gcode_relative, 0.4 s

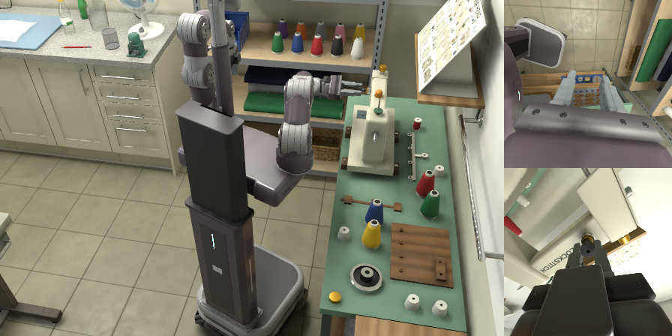R 604 -173 232, 38 -93 0, 83 34 45, 24. L 298 251 327, 13 3 -99, 97 22 14, 44. Base. Camera -1084 -850 1418, 60 44 -67, 56 -82 -4

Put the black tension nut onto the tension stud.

T1 G91 G1 X0.0 Y0.0 Z0.0 A0.0 B-0.4 C0.0 S34.9
